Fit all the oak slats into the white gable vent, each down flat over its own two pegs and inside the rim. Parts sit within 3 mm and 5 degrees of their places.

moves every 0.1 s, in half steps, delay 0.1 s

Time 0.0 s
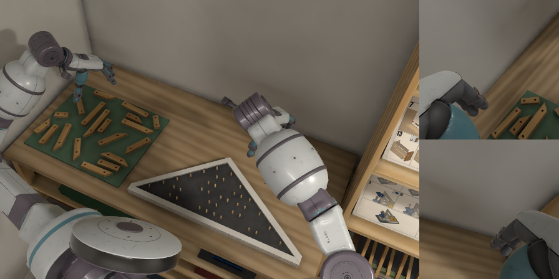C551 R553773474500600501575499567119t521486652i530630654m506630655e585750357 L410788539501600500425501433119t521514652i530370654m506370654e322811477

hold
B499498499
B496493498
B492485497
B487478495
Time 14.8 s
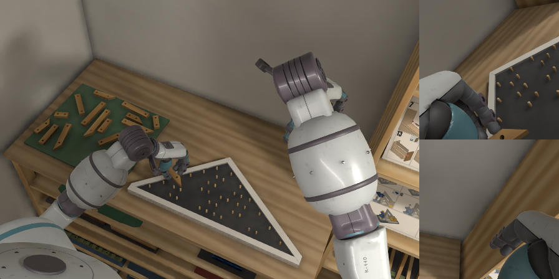C551 R567705433500600501578499563119t521486652i530630654m506630655e578710323 L484825478500600500425500434018t522463653i534424654m510425655e379830415

L619504450502478499500
L619504450501480498500
L618504449501480498500
L619504450502478501500
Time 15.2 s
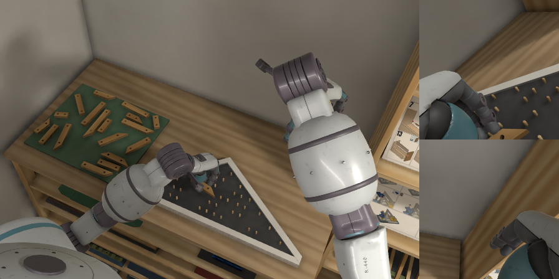C551 R567705433500600501578499562119t521486652i530630654m506630655e578710323 L513825466500600500438500422018t522463653i534424654m510425655e410835413

L617506451502478501500
L608504455501480498500
L594502459501484498500
L573500468502488499500
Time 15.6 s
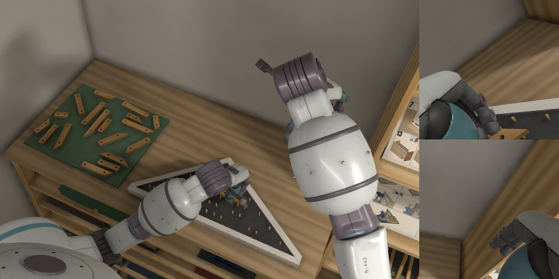C551 R567705433500600501578499562119t521486652i530630654m506630655e578710323 L534826458500600500449500414018t522463653i534424654m510425655e428835409

L554500477502490501500e543486503
L535502485500494500500e519484520
L521500493501496498500e507486521
L509502496e502494509
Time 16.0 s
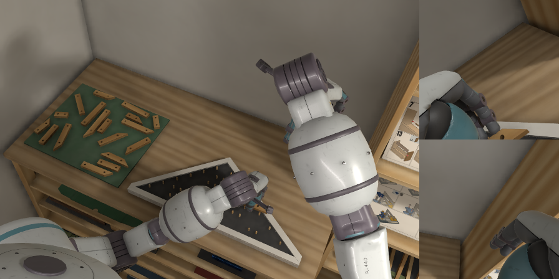C551 R567705433500600501578499563119t521486652i530630654m506630655e578710323 L547826452500600501457501410018t522463653i534424654m510425655e439832409

L504500499
hold
hold
hold
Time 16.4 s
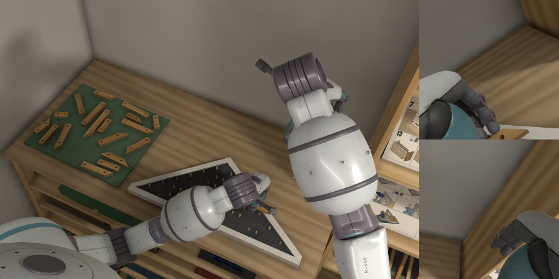C551 R567705433500600501578499563119t521486652i530630654m506630655e578710323 L548827452501600501457501410018t522463653i534424654m510425655e439832410

hold
L503510503495506503500
L507520506490512506500
L504526507493510504500
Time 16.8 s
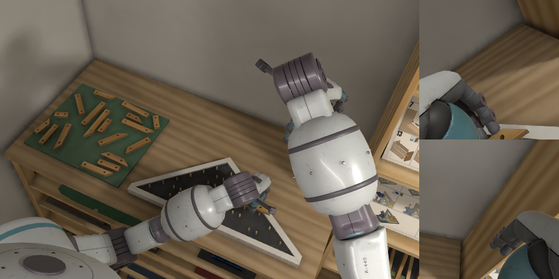C551 R567705433500600501578499563119t521486652i530630654m506630655e578710323 L549829452499600497453497412018t522463653i534424654m510425655e439831410

L501526504
L498522499
L500514500
L500510500
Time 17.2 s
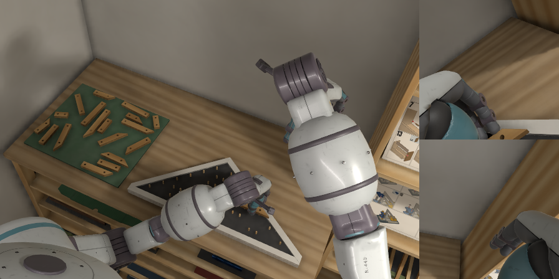C551 R567705433500600501578499563119t521486652i530630654m506630655e579710323 L549833453498600496452496413018t522463653i534424654m510425655e438832410

L501510498
L500512500
L500512500
L500508500
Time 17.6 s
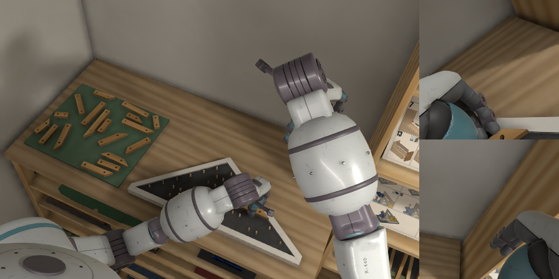C551 R567705433500600501578499563119t521486652i530630654m506630655e579710323 L549835453498600496452496413018t522463653i534424654m510425655e437833409

L500504500
hold
L500506500
hold
hold
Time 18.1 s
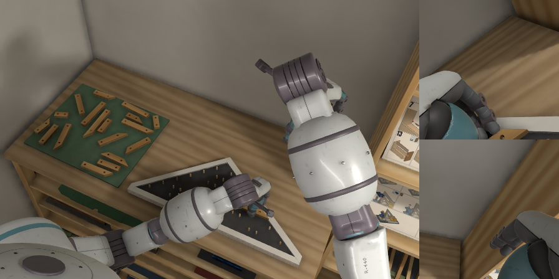C551 R567705433500600501578499563119t521486652i530630654m506630655e578710323 L549835453499600497452496413018t522463653i534424654m510425655e437833409

L500504500t500497499i500501500m500501499
L500502500t500501500i500501500m500501500
Li500499500m500499500
L500500500
L500494500t500501500i500498500m500498500
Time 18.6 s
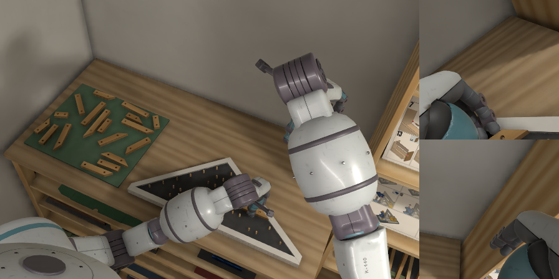C551 R567705433500600501578499563119t521486652i530630654m506630655e579710323 L549835453499600496452496413020t522465654i534424654m510425655e437833409

L500484500i500497500m500498500
L500472500t500502500i500497500m500496500
L499466502t500500499m500496500
L491468512500504500500t500499500
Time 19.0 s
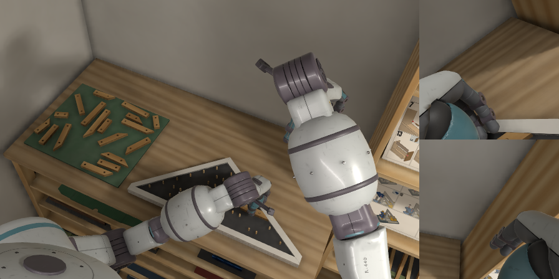C551 R567705433500600501578499563119t521486652i530630654m506630655e579710323 L549832453498600496452496413024t522466654i534421654m510422655e438832410

L479474525500508500500
L461482545500512500500i500499500
L443486563500514500500m499500500e445490543
L429492578500518500500
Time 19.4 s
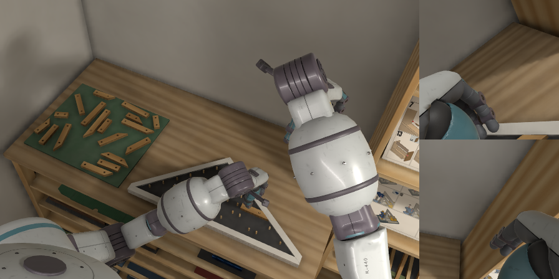C551 R567705433500600501578499563119t521486652i530630654m506630655e579710323 L543826459498600497446496416025t522465654i534420654m510419655e432830416

L422494589500522500500
L419496592498522499500
L419498592499522498500
L419500592501522498500
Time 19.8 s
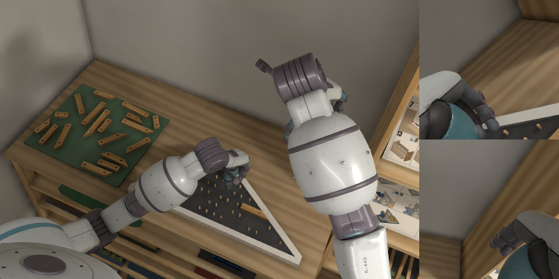C551 R567705433500600501578499563119t521486652i530630654m506630655e579710323 L526825478498600497433497425025t522465654i534419654m509419655e415826426

L417500591501522498500
L417498591501522498500
L417500591500522500500
L419500592500522500500
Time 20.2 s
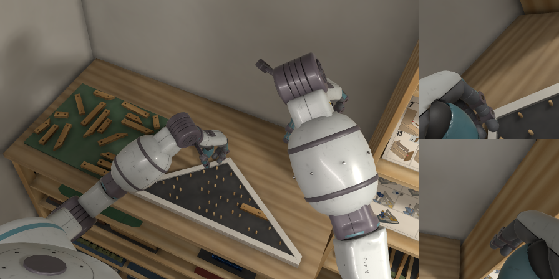C551 R567705433500600502578499563119t521486652i530630654m506630655e579710323 L509825497498600499422498438025t522465654i534419654m509419655e399820433

L421500592501522498500
L419506592501522498500
L417510591501522498500
L417512591501522498500e468466525
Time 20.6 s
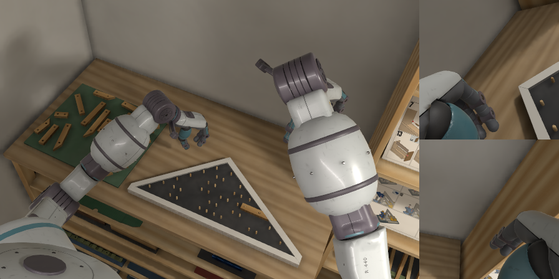C551 R567705433500600501578499563119t521486652i530630654m506630655e579710323 L491825517499600499412499452025t522465654i534419654m509419655e388813440

L419514592501522498500e479466525
L419516590500524500500e486462529
L419516590500522500500
L428510582502520501500
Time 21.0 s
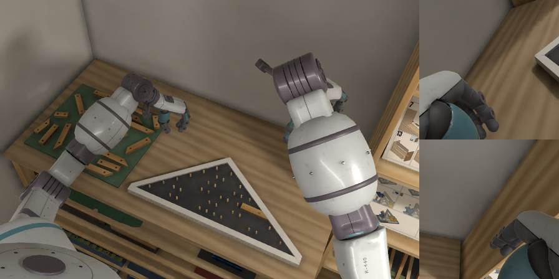C551 R567705433500600501578499563119t521486652i530630654m506630655e579710323 L474829536500600499405500468025t522465654i534419654m509419655e384804446

L437506570502516499500
L452504553500512500500
L465502538500510500500
L479500523502506501500
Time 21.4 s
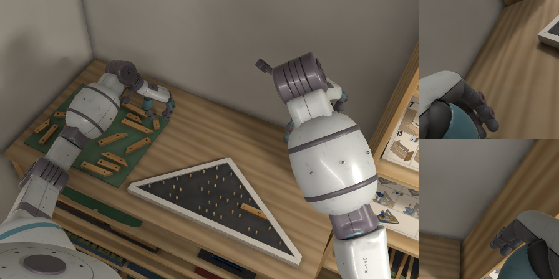C551 R567705433500600501578499563119t521486652i530630654m506630655e579710323 L462830549501600499403501478025t522465654i534419654m509419655e385798450

L486502515502504501500
L494500509
L496498505
hold
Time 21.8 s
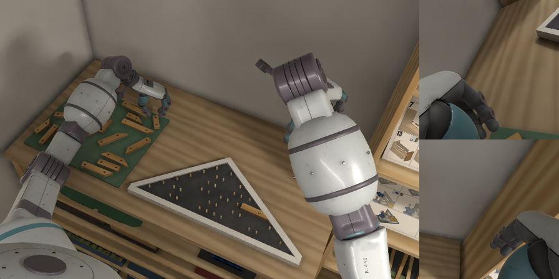C551 R567705433500600501578499563119t521486652i530630654m506630655e579710323 L459830553501600500402501482025t522465654i534419654m509419655e386795452

hold
hold
L505504495499500502500
L508510492
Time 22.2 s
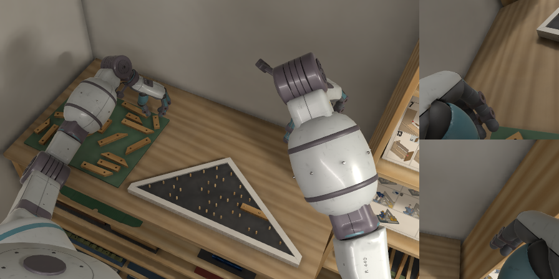C551 R567705433500600501578499563119t521486652i530630654m506630655e579710323 L459830553501600500402501481025t522465654i534419654m509419655e386796452

L509516488499502502500
L509522490
L505528495
L502534499
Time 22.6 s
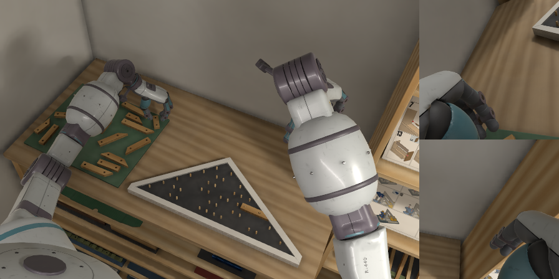C551 R567705433500600501578499563119t521486652i530630654m506630655e579710323 L461835551500600500402500482025t522465654i534419654m509419655e387798451

L500530500
L500524500
L500514500
L501508498
